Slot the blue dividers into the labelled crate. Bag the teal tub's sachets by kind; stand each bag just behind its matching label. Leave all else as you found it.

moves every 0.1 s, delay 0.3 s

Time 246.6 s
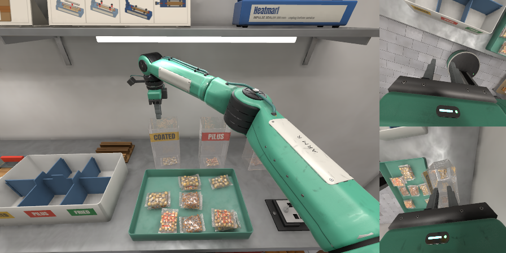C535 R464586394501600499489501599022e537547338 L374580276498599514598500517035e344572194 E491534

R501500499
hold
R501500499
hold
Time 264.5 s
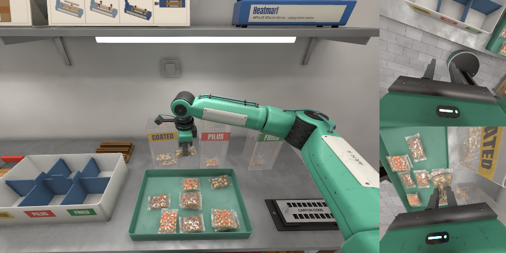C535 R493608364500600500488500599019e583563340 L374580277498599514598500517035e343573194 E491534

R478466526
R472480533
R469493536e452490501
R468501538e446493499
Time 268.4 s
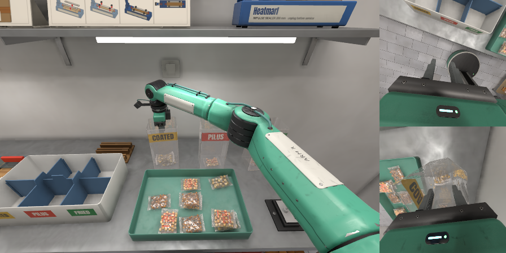C535 R466611395500600500488500599048e541561340 L374581276498599514598500517035e343573194 E491534

R501462499
R502453497
R504454494
R511465482e517482501
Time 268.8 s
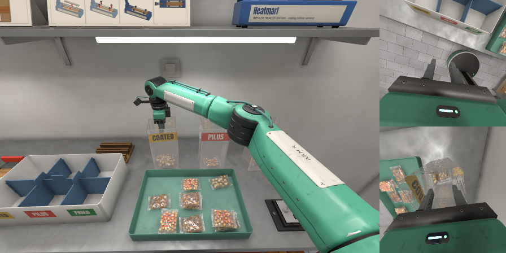C535 R466605395500600500488500599048e541559340 L374580276498599514598500517035e343573194 E491534

R520478468e539490504
R527491458500501500500e549501505
R528499454e548505503
R526509454
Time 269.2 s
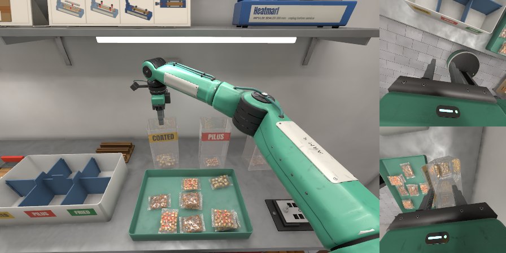C535 R469589390500600500488500599048e544550340 L374580276498599514598500517035e344572194 E491534

R525517456499501500500
R523527460
R521534464
R520539466
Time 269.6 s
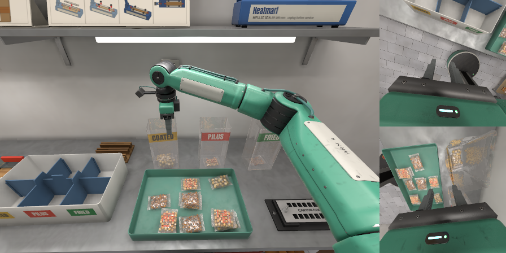C535 R479590372500600501489499599048e564551342 L374580277498599514598500517035e343573194 E491534

R519541468e524520496
R518541469499501500500
R518540469
R518540469
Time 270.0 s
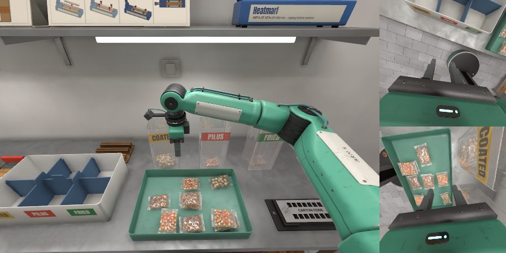C535 R488604357500600501489499599048e578560341 L374580277498599514598500517035e343573194 E491534

R517539470
R515534473
R513527478500501501500
R509517486
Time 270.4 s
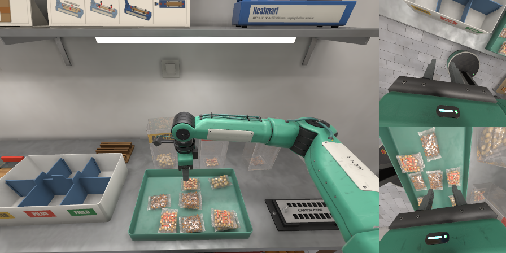C535 R495622345500600500490500600048e587569339 L374580277498599514598500517035e343573194 E491534

R505508493500500500500
R502502497
hold
hold
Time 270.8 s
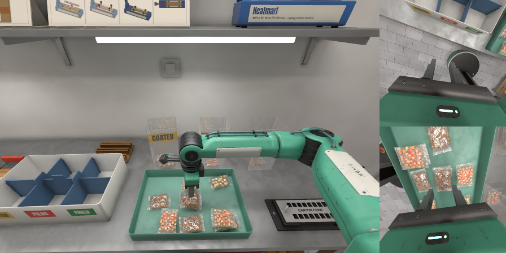C535 R500633337500600500491500600048e593576336 L374580277498599514598500517035e343573194 E491534

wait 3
R502499500
hold
R501499500
hold
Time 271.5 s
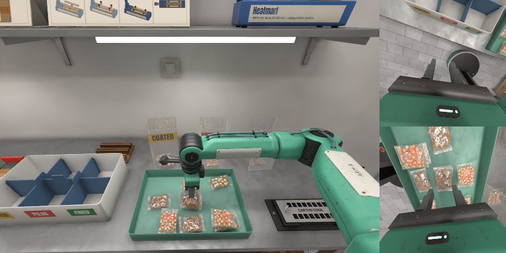C535 R500633337500600500491500600048e593577336 L374580277498599514598500517035e343573194 E491534

hold
R501513500500503500500
R501527501500506500500
R502532501e499513498
R501528501500502500500e500512498
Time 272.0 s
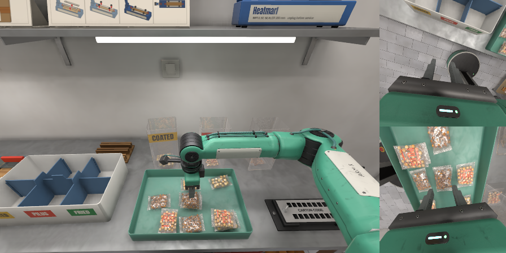C535 R500633337500600500491500600048e593577336 L374580277498599514598500517035e343573194 E491534

R501524499e499512498
R501520498
R501511499
hold
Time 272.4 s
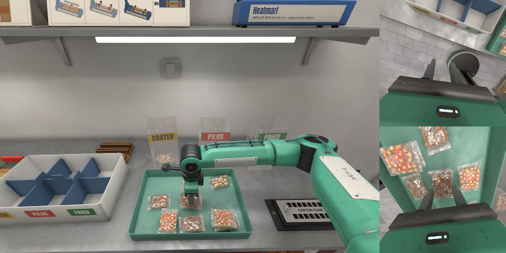C535 R500646338500600500497500600048e593582335 L374580277498599514598500517035e343573194 E491534

hold
R501500500500500501490
R501500500500500501490
R501500499500500500490
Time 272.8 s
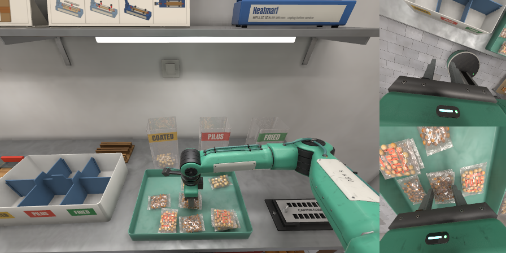C535 R500650338500600500497500600048e592585335 L374580277498599514598500517035e343573194 E491534

R501499499500500500490
R501499499500500500490
R501499500500500500490
hold
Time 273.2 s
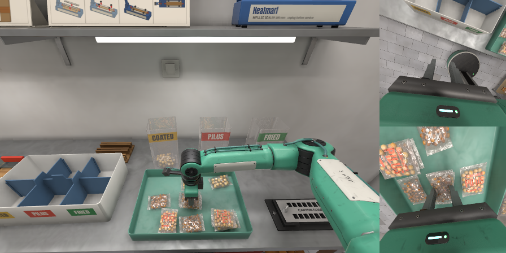C535 R500650338500600500497500600029e592585335 L374580277498599514598500517035e343573194 E491534

hold
R501500499
hold
R501498499
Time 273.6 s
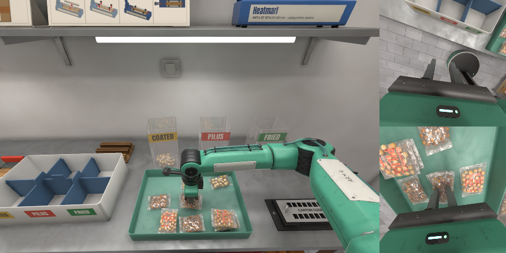C535 R500650338500600500497500600019e592585335 L374580277498599514598500517035e343573194 E491534

R501486499
R502472500
R506463503
R513462506
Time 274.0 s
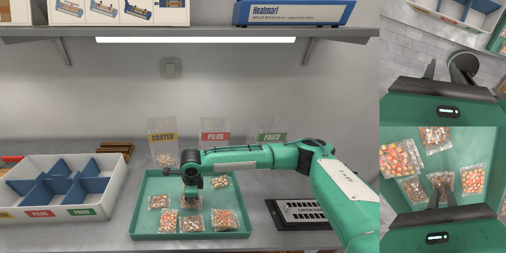C535 R500650338500600500497500600019e592585335 L374580277498599514598500517035e343573194 E491534

R523462512
R532464518
R537466521e530479489
R538466522e528478488
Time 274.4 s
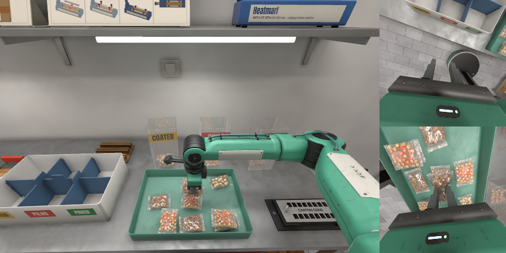C535 R504635340500600500497500600019e596578335 L374580277498599514598500517035e343573194 E491534

R538466522
R537467522
R538467522
R538467522500499499500
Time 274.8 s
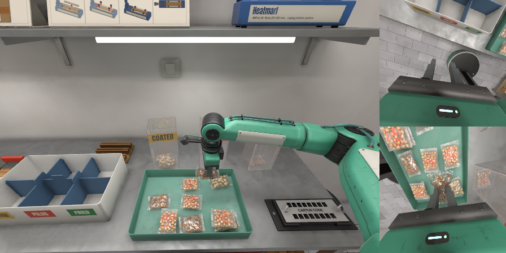C535 R519620350500600500497500600019e608569331 L374580277498599514598500517035e343573194 E491534

R538467521
R537466521
R538466522e515485488
R538467522e513486489
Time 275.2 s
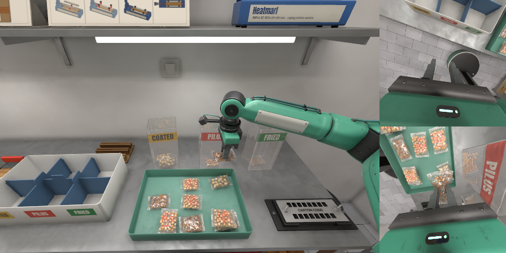C535 R534606360500600500496500600019e618563325 L374580277498599514598500517035e343573194 E491534

R539469522e511488490
R540473523e509490491
R543481525
R545488526
